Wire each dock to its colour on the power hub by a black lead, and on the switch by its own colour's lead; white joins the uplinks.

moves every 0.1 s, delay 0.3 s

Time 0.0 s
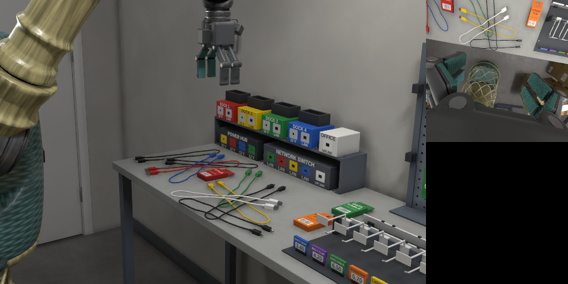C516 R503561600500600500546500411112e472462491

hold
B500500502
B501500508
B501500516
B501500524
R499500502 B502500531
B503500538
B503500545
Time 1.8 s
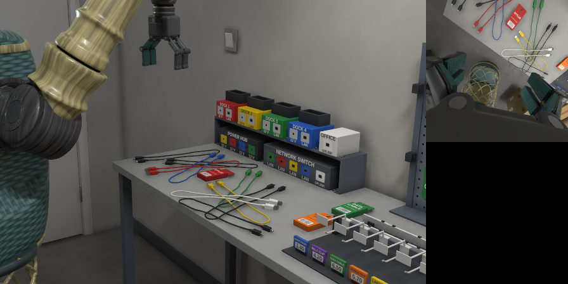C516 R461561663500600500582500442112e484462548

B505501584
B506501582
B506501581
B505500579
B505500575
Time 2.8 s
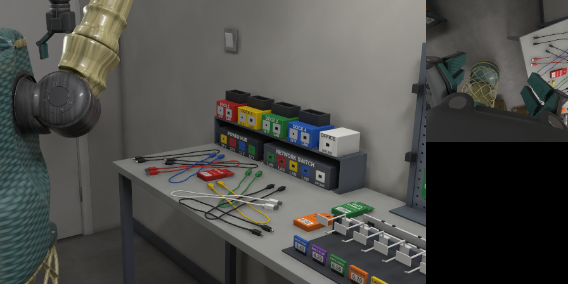C516 R375561703500600500600500498112e458462622

B503500543
R501500500 B503500537
R501500500 B502500529
B501500522
R501499499 B501500514
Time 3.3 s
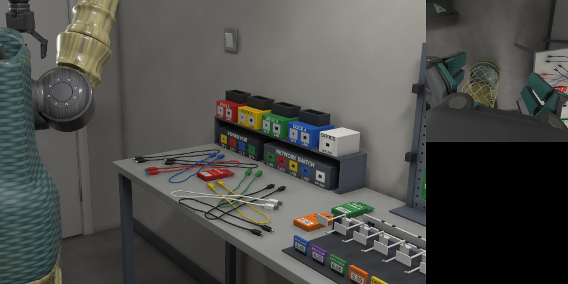C516 R344561705500600500598500518112e440462642

R502499499
B506500501
B517500499
B530500500
B541500500
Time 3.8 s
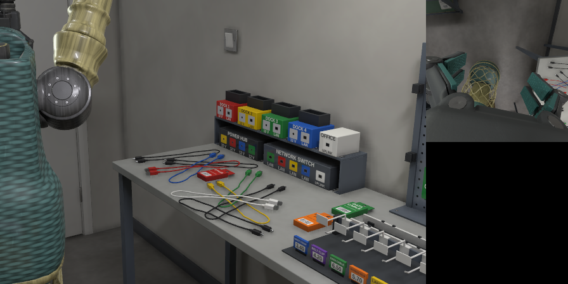C516 R335561704500600500597500523112e433462648

B550500500
B557500500
B561500501
B563500501
B560500500
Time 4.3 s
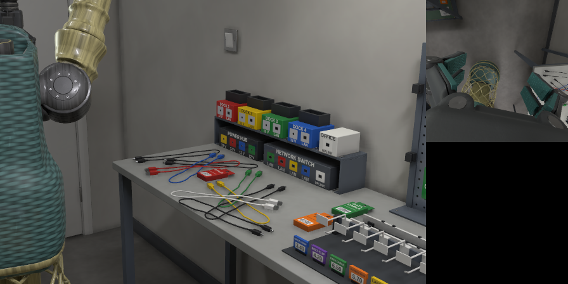C516 R331560724500600500597500523112e430462665

B555500500
B547500500
B537500500
B525500500
B513500500
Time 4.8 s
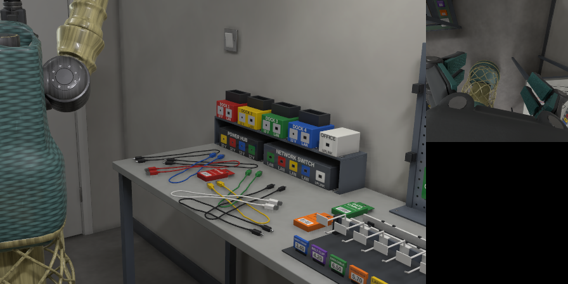C516 R324561755500600500597500523112e422462697

B504500497
B500500490
B500500480
B501500471
R501500501 B502500464
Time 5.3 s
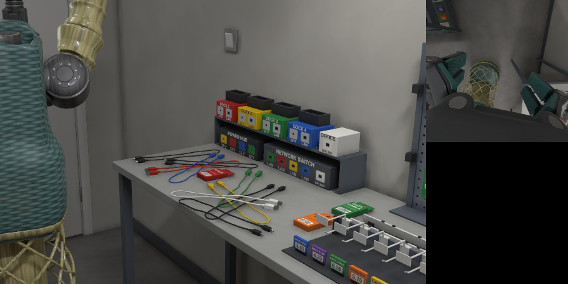C516 R322560764500600500597500523112e420462708

R501500500 B503500457
B504500450
B504500443
R501500500 B504500436
R501499499 B505500431
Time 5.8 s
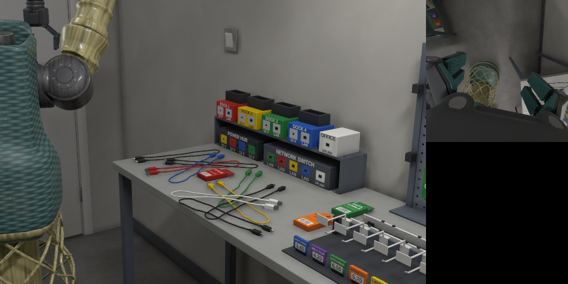C516 R343561767500600500599500510112e431462700

B506500428
B506500424
R500500500 B505500421
B506500418
B506500416
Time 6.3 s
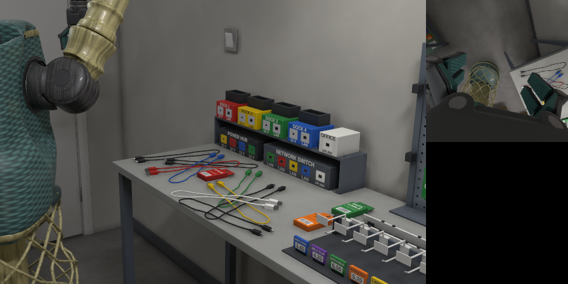C516 R383561766500600500599500485112e451462679

B506500417
B506500418
B506500420
B506500423
B506500426
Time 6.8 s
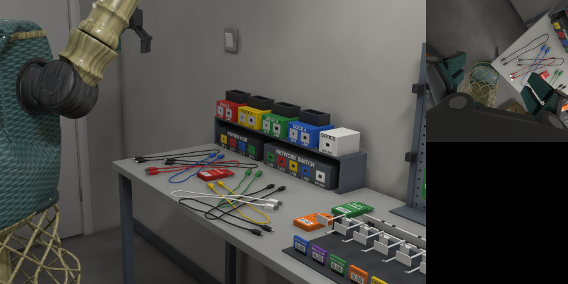C516 R430561750500600500589500455112e468462648

B505500430
B505500435
B504500441
R499500501 B504500448
B504500455
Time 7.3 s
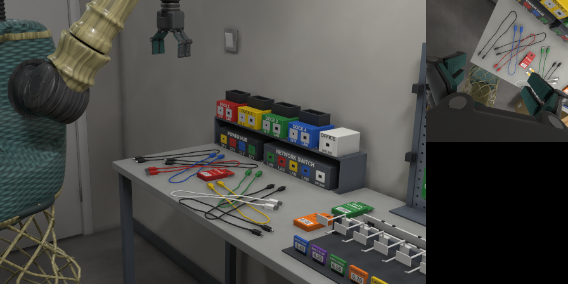C516 R467561725500600500573500432112e474462615

R499500501 B503500463
R499500501 B502500470
B502500479
R499499501 B501500488
R499500503
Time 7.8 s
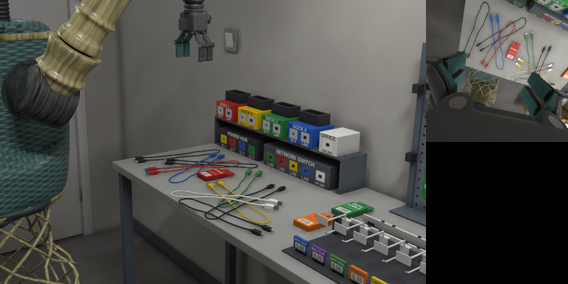C516 R485561704500600500561500420112e473462593

hold
hold
hold
hold
R505509498500499500460
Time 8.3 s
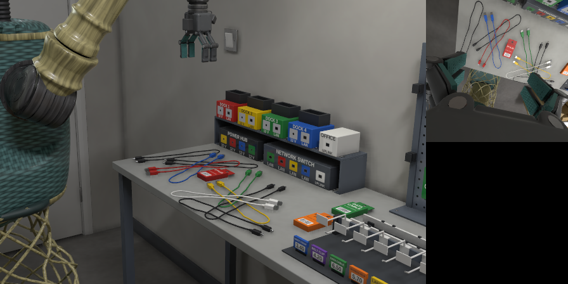C516 R487560701500600500558500419112e472462588

R510520496500497499460
R518535493501493499460
R525546491502490499460e526520498
R528550490502488498478e530524497
R528552489502486497500e529525497
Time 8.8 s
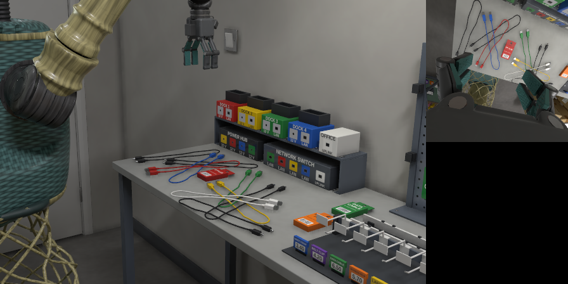C516 R490566700501600500561500421084e474463589

R527552490503485497500
R527552490503484498500
R528551489503484498500e528530495
R529552489503484498500e529532494
R528552489503485498500e527533494
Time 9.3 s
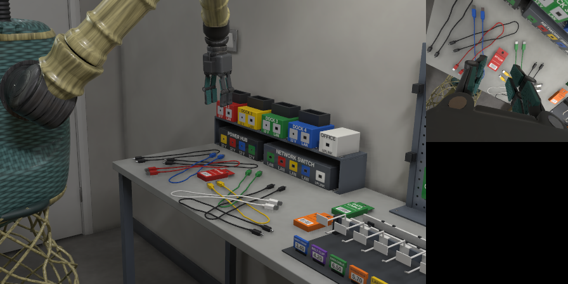C516 R506594694504600505579500438050e489476588

R527551490503486498500e525533495
R524546491503489498500e522530496
R521539492502492498500e518525498
R516528494502495499500e512519499
R510518497501497499500e507512500
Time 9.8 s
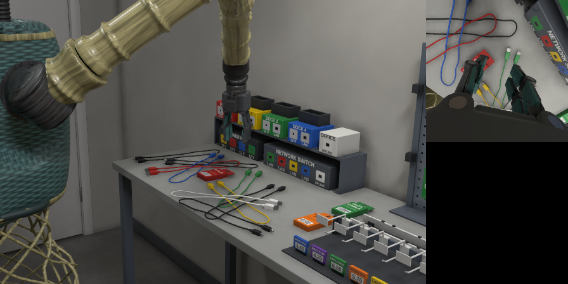C516 R521623689504599511593500462050e504494586

R504508499e503505500
Re500501500
hold
hold
R500499500
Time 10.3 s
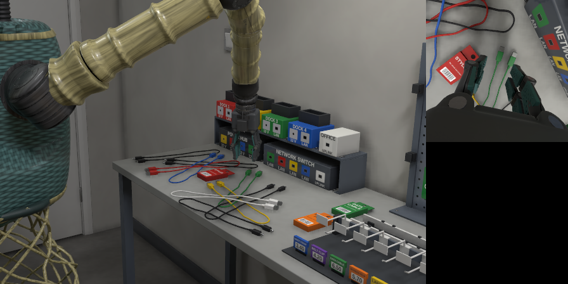C516 R527634686504599513595500469050e510503585

hold
hold
R500499500
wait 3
R500508500500500500476
R500516499500499501500
R501525500
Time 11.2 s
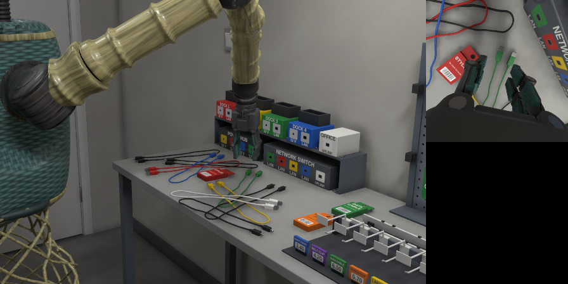C516 R527634686505599513595500469050e510503585

R501529500501499500500
R500524500
R499515499
R499507500
hold
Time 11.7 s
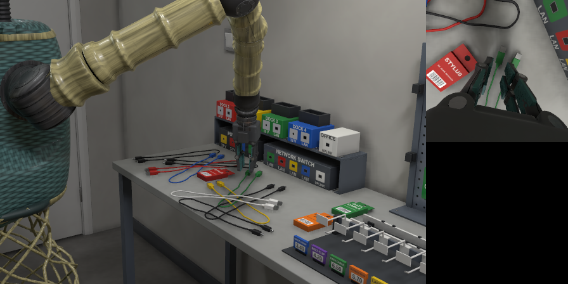C516 R528645686504599513595500470026e512507589

hold
R500499500
hold
R500501500e502503498
R501503500
R501504500
R500504501
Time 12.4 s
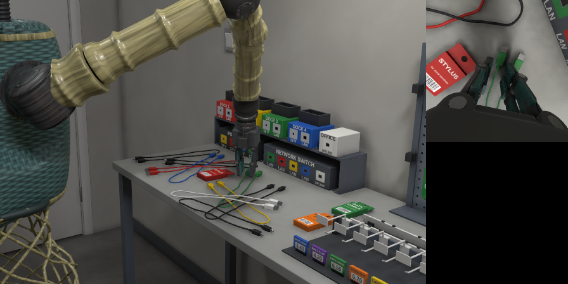C516 R528648686504599514595500470026e513509591

R499500500
hold
hold
hold
hold
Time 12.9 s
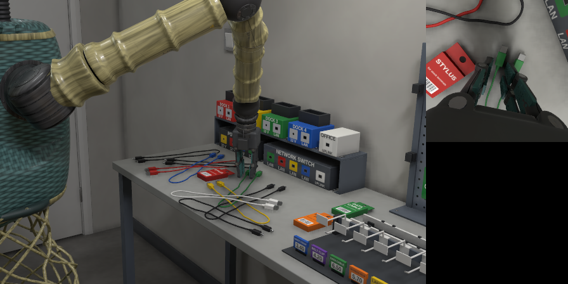C516 R528649686504599514595500470026e514510591

hold
R499500500499500500500
R499501500499500500474
R499501501
hold
hold
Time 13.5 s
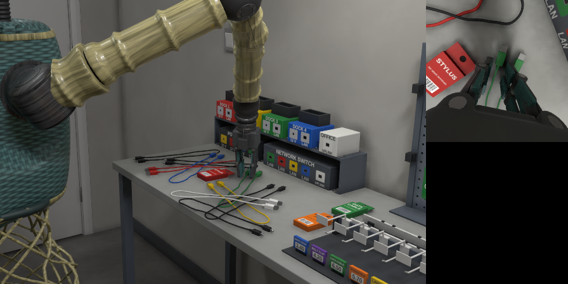C516 R528649686504599513595500470026e514510591

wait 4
R499500500
R499500501
hold
hold
hold
R500490500
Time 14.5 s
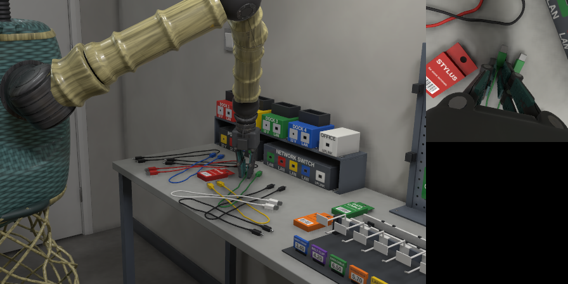C516 R528649686504599513595500470014e513510592

R500479501500502500500
R500472506500513500500
R500474512500524500500e485476515
R502484519499530499500e484479529
R505496523499531499500e486486540
R511505526500529500500
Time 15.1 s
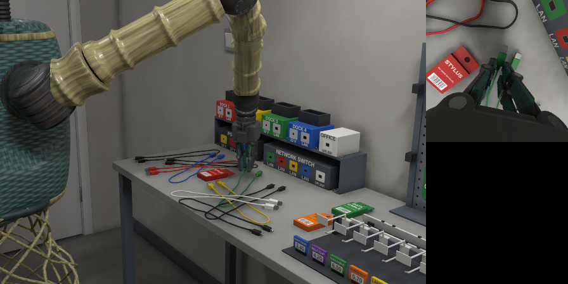C516 R528642687505599513593500463014e511505591

R518508528501525500500
R520509523500515499500
R517508515500505499500
R510504507
hold
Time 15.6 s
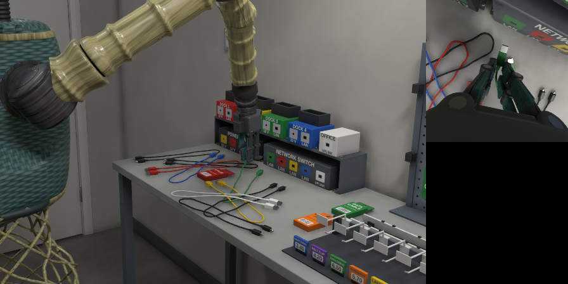C516 R531639698510599508564500423014e505500610

hold
hold
hold
R501500501
R502499502
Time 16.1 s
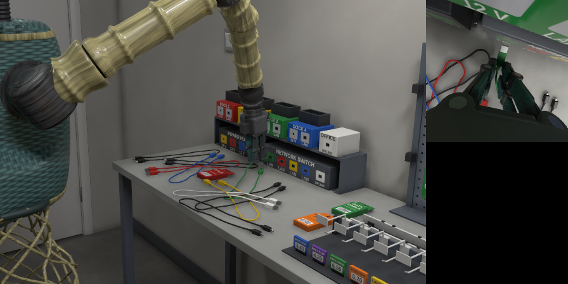C516 R537642704512599508557500418014e505503615

R504499503
R505500504
R504500503
R504500503
R504500503e503505499
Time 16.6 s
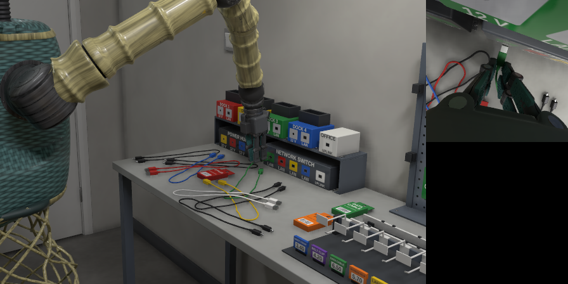C516 R538642704512599508557500418014e506503615

R505500504e503505499
R506500505
R506500505
R507500505
R509500506
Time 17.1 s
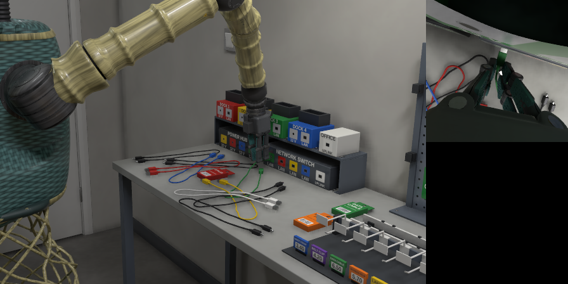C516 R540642706511599507557499418014e507506615

R510500507
hold
R508501505
hold
hold
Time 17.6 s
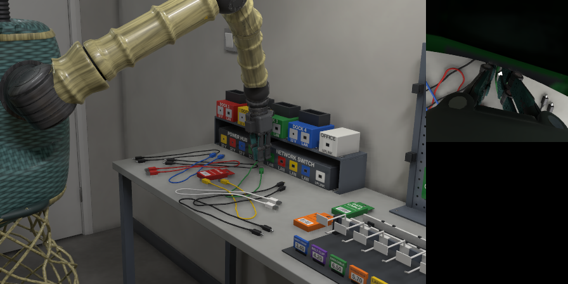C516 R541641707510599506557499418014e507507616

R504501503
R501501501501500498514
R500501500
R499501499501500499500
hold
R499497500
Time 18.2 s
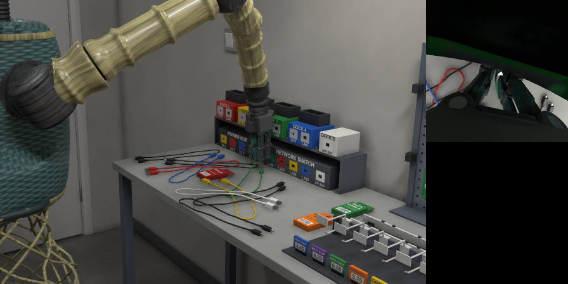C516 R542641707511599507557499418020e507507616

R497490499
R494481497e496488490
R487476491500501500500e493482486
R483477484500503500522e489477485
R486485470500511500500e487474483
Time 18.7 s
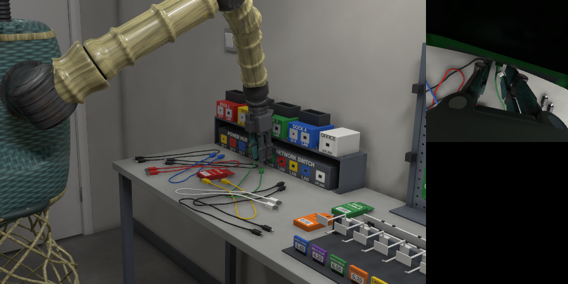C516 R541641707512599508557500418028e506505615

R491493457499519500500e486474482
R496499450499525501500
R500501449499529501500
R502502452499530500500
R503502454499531500500e486482495
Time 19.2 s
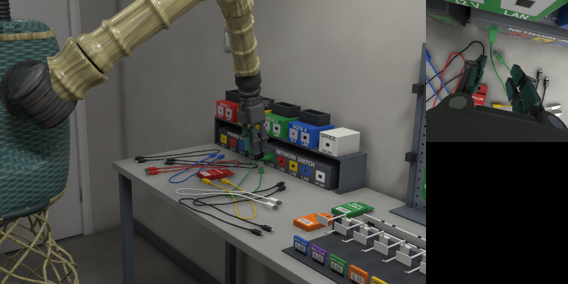C516 R535631694513599506543500410050e500492607

R503502455499531500500e488486494
R504502454499531500500
R504502452499531500500
R503502452499530500500
R502502453499526500500e494491491
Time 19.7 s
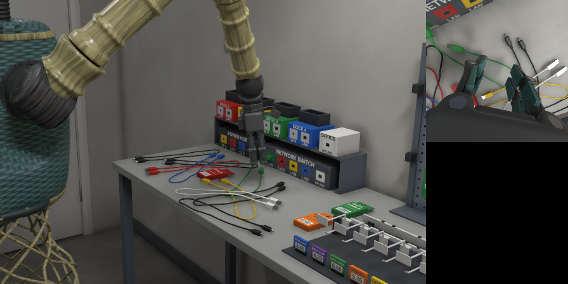C516 R536632668514599498488500401050e492482602

R503502456500521500500e496493487
R503502466500514500500e497496489
R501501478499508500500e498498494
R500499490499504500500e499498498
Re500499501
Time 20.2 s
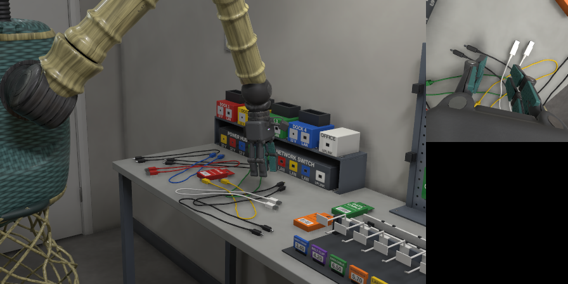C516 R538633642511599492441500419050e488476597

hold
hold
R503508497500499500472
R506517493
R508529491e516518507
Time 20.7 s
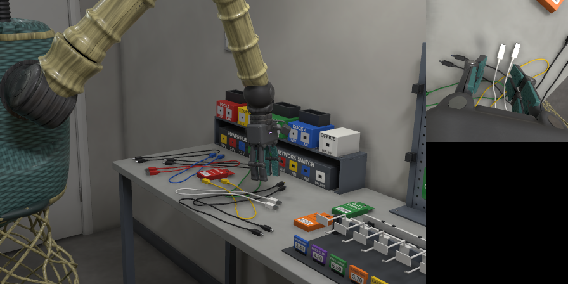C516 R538634636510599491435500424050e487475595

R507535491500499500500e519522511
R504528495e514518511
R500516498
R498506500
R497501502
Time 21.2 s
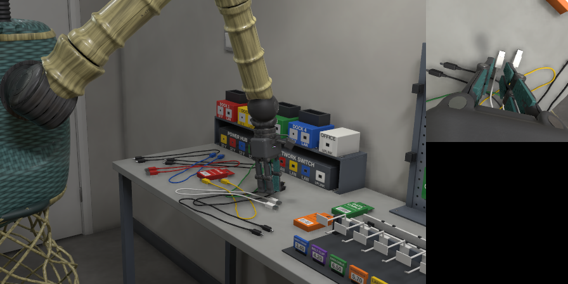C516 R542645633510599491436499423022e494482598

R494500505
R490501508
R492500507
hold
hold
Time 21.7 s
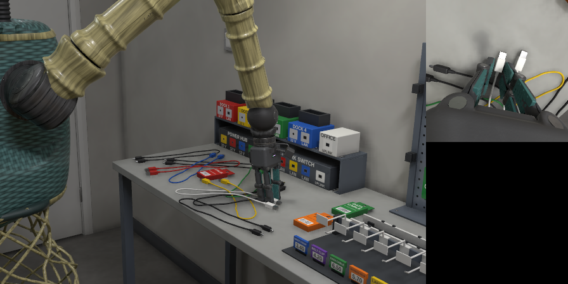C516 R541649633510599491436500423022e495485602

R500500500500500500478
hold
hold
hold
hold
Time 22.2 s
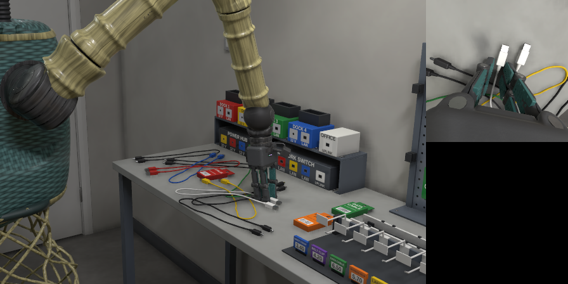C516 R539650635511599491436500423021e494484605

hold
hold
R500486500500498500500
R502473500500495500500e491485476
R510466499500484499500e493485462
